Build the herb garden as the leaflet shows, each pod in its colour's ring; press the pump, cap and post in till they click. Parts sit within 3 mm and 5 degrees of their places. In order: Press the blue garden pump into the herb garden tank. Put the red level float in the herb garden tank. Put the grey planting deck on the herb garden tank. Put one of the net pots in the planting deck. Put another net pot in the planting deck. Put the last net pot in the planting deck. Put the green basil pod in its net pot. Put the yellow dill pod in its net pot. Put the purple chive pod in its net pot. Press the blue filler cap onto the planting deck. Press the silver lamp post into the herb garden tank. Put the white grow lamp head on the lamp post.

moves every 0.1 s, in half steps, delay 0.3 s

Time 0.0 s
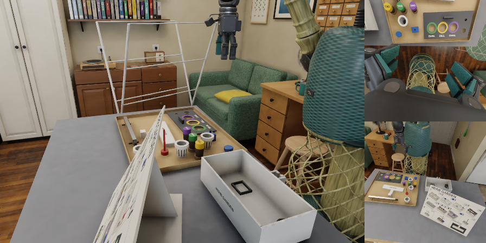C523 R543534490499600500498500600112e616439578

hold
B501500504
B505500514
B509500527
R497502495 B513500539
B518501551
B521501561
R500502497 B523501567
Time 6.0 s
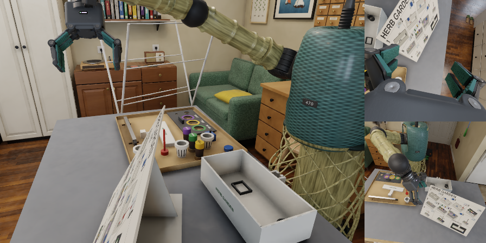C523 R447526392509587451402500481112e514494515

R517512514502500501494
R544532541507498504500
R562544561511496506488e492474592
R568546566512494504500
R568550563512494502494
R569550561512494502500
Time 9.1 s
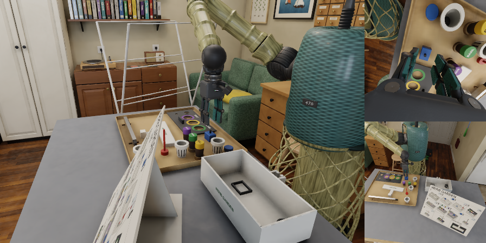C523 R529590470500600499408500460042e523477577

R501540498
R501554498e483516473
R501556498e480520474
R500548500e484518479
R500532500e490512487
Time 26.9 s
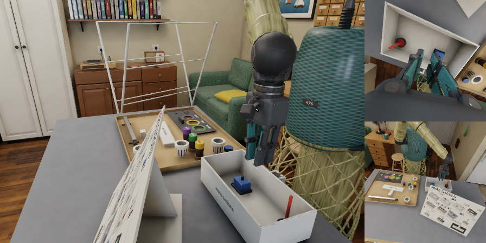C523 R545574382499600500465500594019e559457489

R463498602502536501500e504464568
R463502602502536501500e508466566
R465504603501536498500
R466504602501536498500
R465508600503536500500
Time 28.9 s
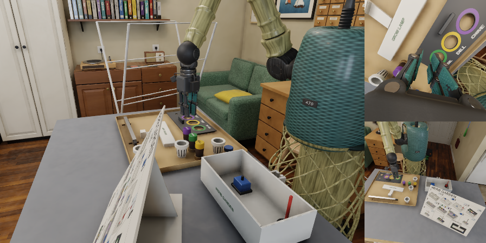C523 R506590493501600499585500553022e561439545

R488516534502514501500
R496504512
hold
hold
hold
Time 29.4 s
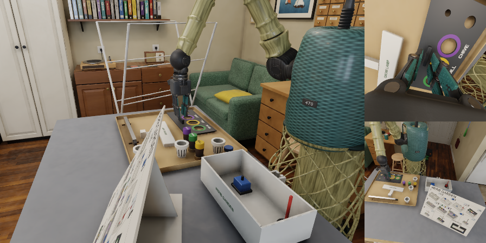C523 R500598510500600499594500534022e557441548

hold
R503512503
R505526504503500500500
R503534503
R501532498
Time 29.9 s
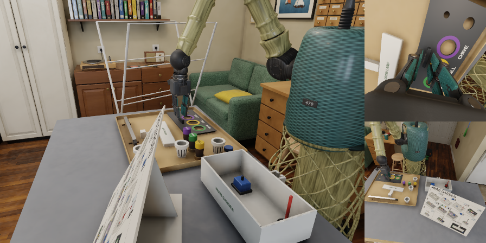C523 R500599510500600500594500534022e557441547

R501520498
R500504500
hold
R502498501500500500478
R500500500
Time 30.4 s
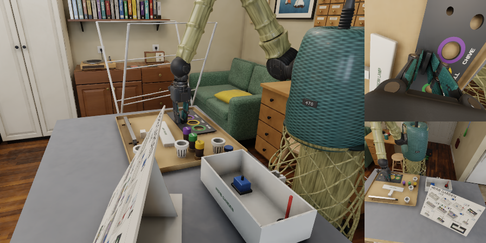C523 R500606511500600501594499534022e553444543

hold
R501500498
hold
hold
hold
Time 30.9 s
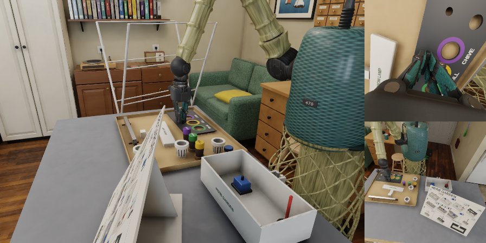C523 R501605511500600501594499534010e553444543

R500470500
R501444498499496502500e539474532
R507444498499484502500e534476538
R511464496500474500500e519488534
R510478490501468498500e509496530
R512484489501464498500e504498529
R514482489500464500500e502500530
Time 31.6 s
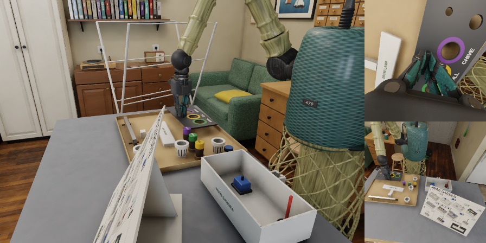C523 R502596511499600500591501542010e559439550

R514482486500464500500e502500530
R514484483501464498500
R514486480500464497500
R515486479498464499500
R516484477500464500500
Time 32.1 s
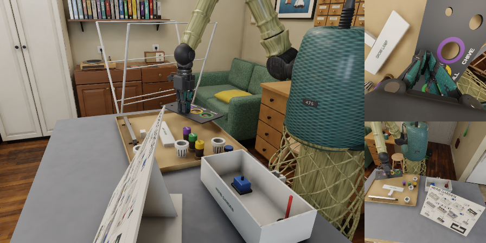C523 R505591507499600501571500570010e560439557

R515484476500464500500
R514486470500464500500e492508522
R514488470500464500500
R514488470498464499500
R515486466500464497500
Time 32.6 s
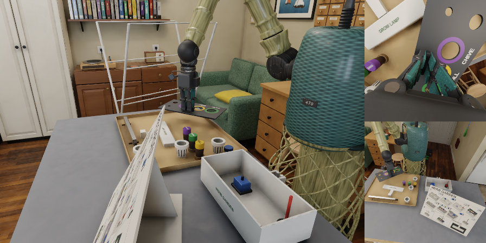C523 R509588501499600501543500590010e560440563

R515486463501464498500
R514488460500464500500
R517490457500464500500e483510502
R517490457500464500500e482512500
R517490457498464499500e483512496
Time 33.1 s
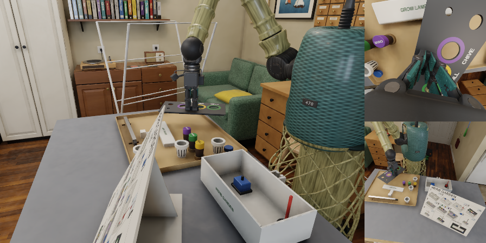C523 R512584492500600501509499600010e557442564

R516488451498464499500e481512492
R518488450500464500500e480512486
R517490447500464500500e478512482
R516490446500464500500e478514480
R517492444500464500500e479514475
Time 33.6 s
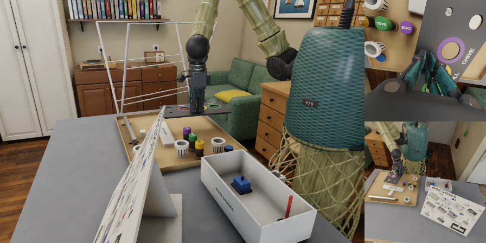C523 R517582479500600500474500597010e551445562

R517492441498464499500e480514474
R519492438498464499500e478514470
R518492437499464502500e479516465
R517492434500464500500e479516462
R519492433500464500500e480518458
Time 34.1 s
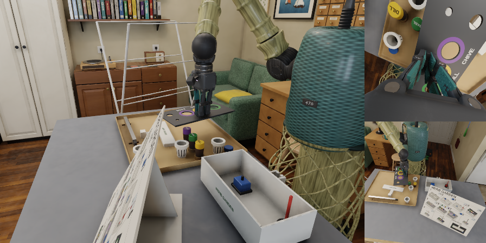C523 R521580463500600501442500582010e546449555

R518494430500464500500e480516455
R518494427497464500500e481518451
R519494426497464500500e484518451
R519494423500464500500e485522446
R519494420500464500500e486524442
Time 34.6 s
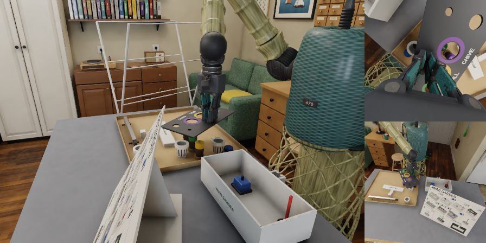C523 R526578445500600501418499557010e540454542

R520496418498464499500e487524440
R521496417497464500500e489524437
R520496416499464502500e491526436
R520496413499464502500e492528431
R519496410500464500500e496530429
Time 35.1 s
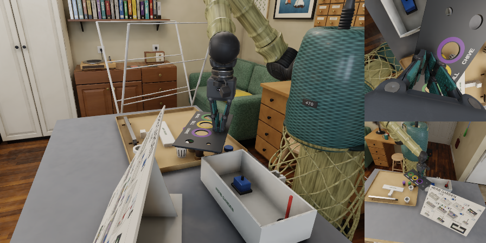C523 R532577423500600500403500525010e536460526

R519496407497464500500e498534426
R520498406497464500500e501536426
R521498404499464502500e505538421
R520498406499466502500e508538424
R516498430497476500500e507528444
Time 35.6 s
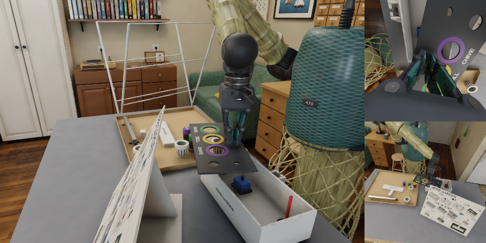C523 R537576398500600500401500490010e535470505

R509498461497486500500e506514471
R503498487e502506488
hold
hold
hold
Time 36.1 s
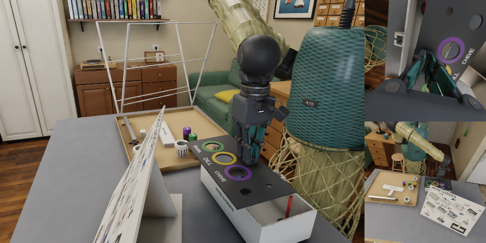C523 R541576379500600500406500467010e536477492

hold
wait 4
R536504501500500503500
R567510500
R562508499
R537506499500500503500
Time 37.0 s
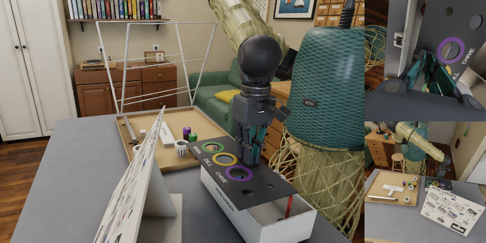C523 R541576379500600500406500467010e537475492

R512510502e499504494
R503518500e491514495
R500520500e495510493
R501518498e499506494
R502518501e499506494
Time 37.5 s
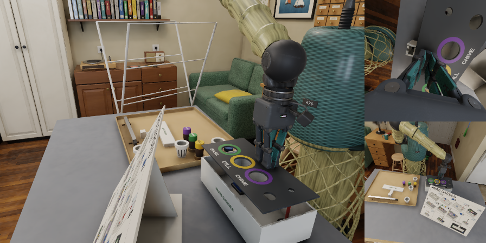C523 R553579379498600500406498467010e540474489

R502518501e499506494
R500516500e498506496
R500514500e498506496
Re500502497
hold
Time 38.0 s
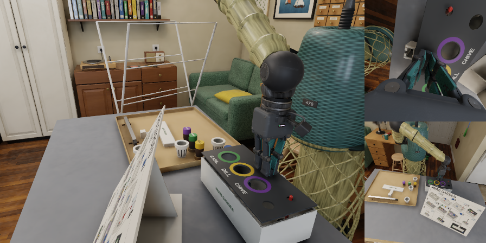C523 R553584379498600500406498467010e540476488

hold
hold
R500500500500500500510
hold
hold
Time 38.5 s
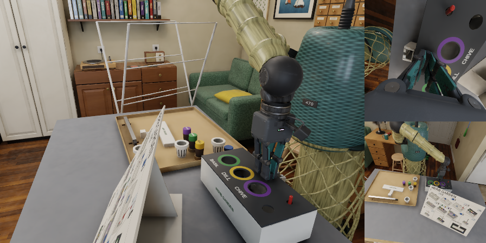C523 R553586379498600499406498467010e539477487

hold
hold
hold
R497470510
R494444523500500500510
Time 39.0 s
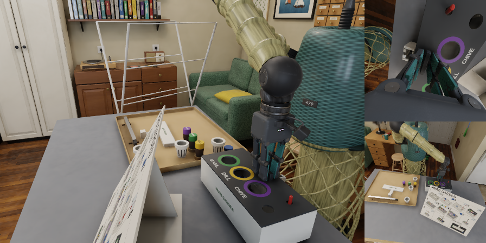C523 R553587379498600499406498467020e539477487

R485450553
R478474580501502498513
R471490593e473478584
R471494595501502498508e473484587
R474502595e476486584
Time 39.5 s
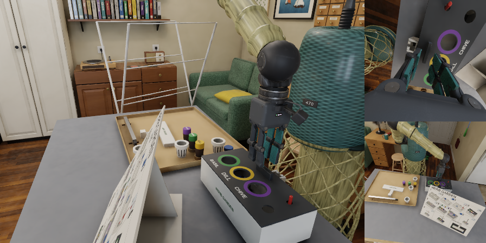C523 R550578387498600499405498467033e538470499

R474508592503502500508e478490580
R474516592503502500500e480494579
R474524592501502498508e480498579
R474528589500502500500e481502574
R474534589500504500508e482506573
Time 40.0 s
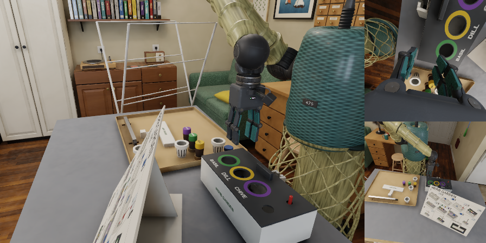C523 R543578413499600500405499469054e532466523

R476538586e483510569
R477540579503502500500e483512559
R485532557
R492518532
R498506512
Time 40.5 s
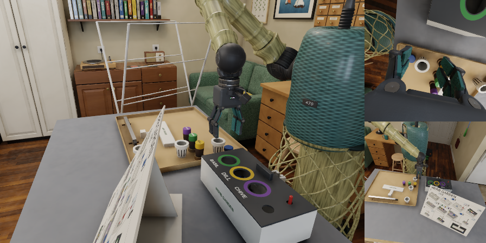C523 R535587438499600499404499471070e526468543

R499502502500500500503
R500500500500500500503
hold
hold
hold
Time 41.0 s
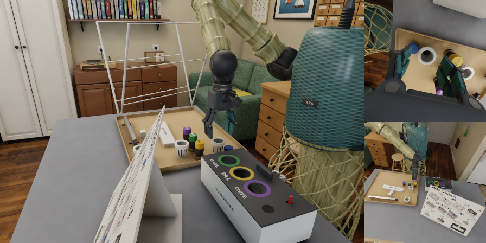C523 R533591444500600500404500472073e526469546

hold
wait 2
R501500498
R500500497
hold
hold
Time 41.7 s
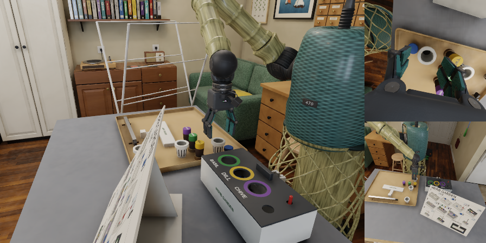C523 R534591444499600500404499472073e526469546

hold
R499508494500502500487
R498520490
R499528492
R501530496
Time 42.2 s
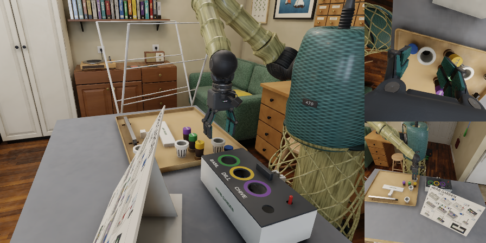C523 R533592444500600500404499472070e526469545

R502518501502500501500
hold
hold
R500500500500500500486
hold
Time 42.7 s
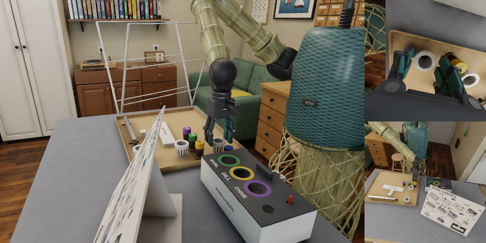C523 R533597443499600501404499473060e525470540

hold
hold
hold
hold
R501470498e503494518
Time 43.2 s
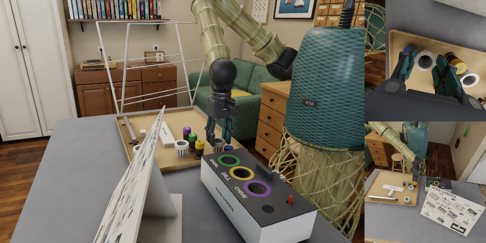C523 R533597443499600501404499473047e525470540

R499442494
R501430477
R501432457500498500500
R501434439e511488473
R502438432500498500500
R502444424500496500500
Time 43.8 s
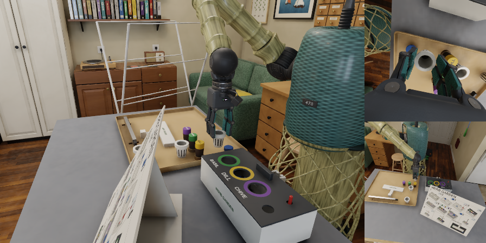C523 R533585439499600500404499472047e528466542

R503452417500496500500
R501464410500496500500e509506432
R501478408498496499500e505516427
R501498408e504522419
R501512413500498500500e504524419
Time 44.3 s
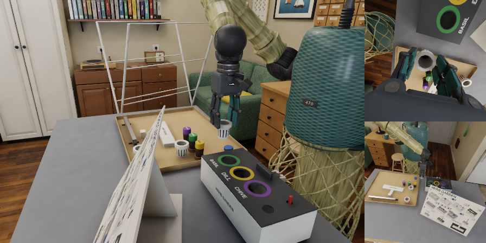C523 R533569419499600501405500470047e531465527

R502516434499496502500
R502512463
R500504487
R498502499
hold
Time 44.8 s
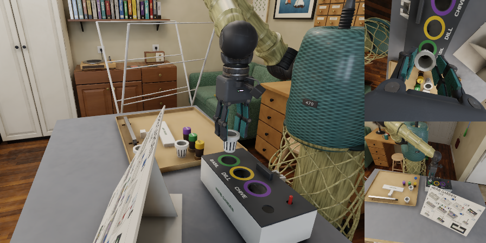C523 R534570397500600501406500467047e533470509

hold
hold
R500518503
R500542503
R499562502
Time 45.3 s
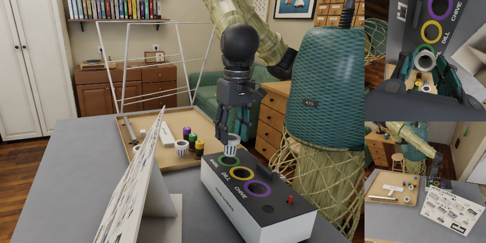C523 R534571396500600500406500467047e533470509

R500566500e484528485
R502550501
R500530500500500500510
R500512500
hold
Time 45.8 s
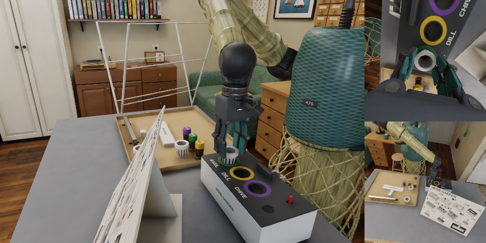C523 R533584397500600500406500467047e530476506

hold
hold
hold
R491470505
R474446513500500500503
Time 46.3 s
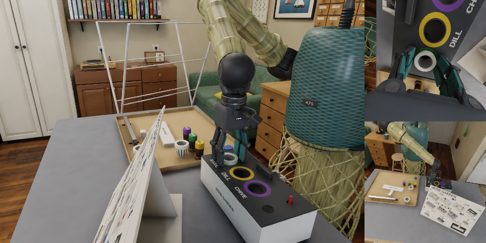C523 R533587397500600500406500467057e530476505

R446456525
R419484540500502500500e472512550
R404500545e465522552
R402504547500504500505e468522549
R405506544
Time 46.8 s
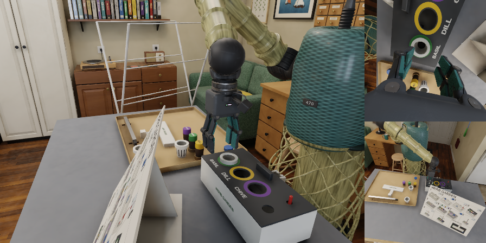C523 R522579402500600500405499467060e527475514

R408510544500502500500
R406516542
R407522545502502501504e473530533
R408524544e472534531
R409526542500502500500e474534528
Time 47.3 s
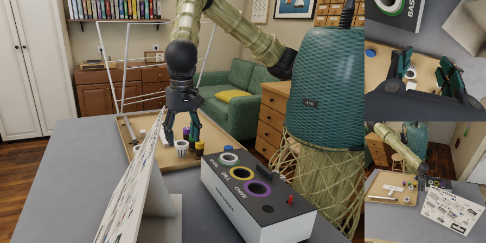C523 R495581415501600500405500469065e519481526

R411532543500504500500e477534525
R416532540500502503503e479534519
R439524528500502503500
R467512515
R491504505
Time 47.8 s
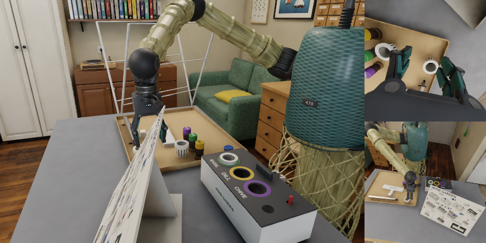C523 R470589427501600500404501471072e512492533

R499500502
hold
hold
R503510503500500500488
R505520507500502503500
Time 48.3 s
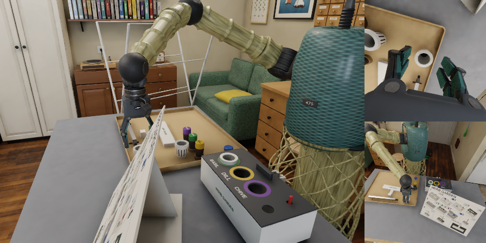C523 R466591429500600500404500472072e511493534

R503528505
R500526500
R500518500
hold
hold
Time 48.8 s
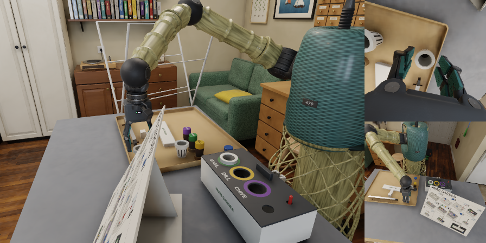C523 R466597430499600500404499473060e510494533

R501498498500500500486
R501500498
hold
hold
hold
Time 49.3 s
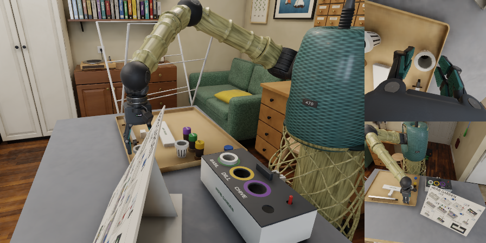C523 R466597430499600500404499473055e510495533

hold
R501468498
R507440495e511476509
R531432481e514472499
R555440465e520468485
R569446453501498498500e523464475
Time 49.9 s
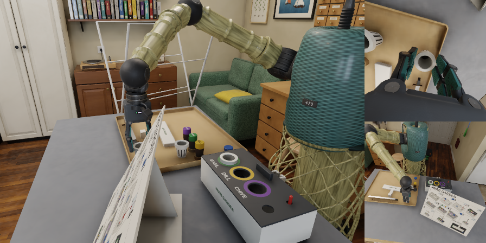C523 R466591430499600500404499473047e511492534

R576452448e524466471
R577454447500498500500e527468467
R579460448500498500500e526470465
R580464446e526472465
R583468446500496497500
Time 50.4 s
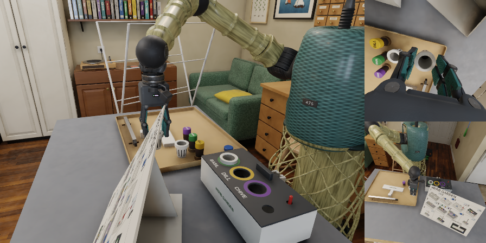C523 R485577418499600500404499472047e518483528

R583476446
R582478443
R584484442500498500500e528486453
R585490443e525492451
R584498445500498500500
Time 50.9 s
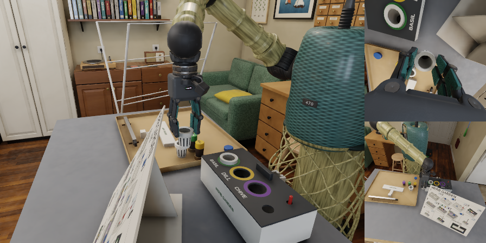C523 R507569403500600500405500470047e526475516

R584504445498498499500
R585510443498496499500
R580512446e526504446
R556514463
R528512482
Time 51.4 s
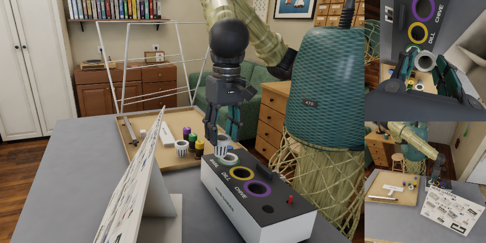C523 R531568387500600500405500468047e535473501

R509504495
hold
hold
R500520500
R503542500
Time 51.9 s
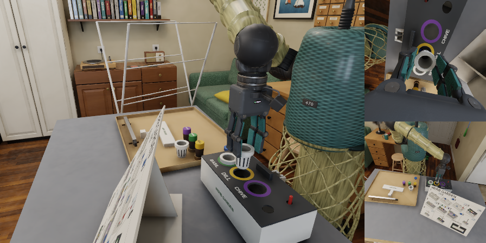C523 R539571381500600500406500467047e537473495

R503562500
R500566500e487528484
R499552502
R499530502500500500510
hold
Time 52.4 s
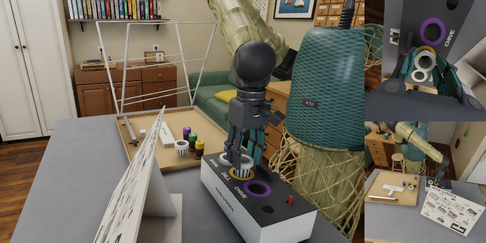C523 R539583381500600500406500467047e536478492

R503502500
hold
hold
hold
R497466503
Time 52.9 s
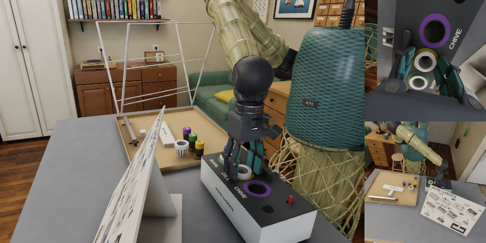C523 R539587381500600500406500467057e535479491

R491440514500504500500
R474448541500512500500e492470551
R457476568500520500500e478478568
R443494583501524498500
R443500585501524498500
R447504584500524500500
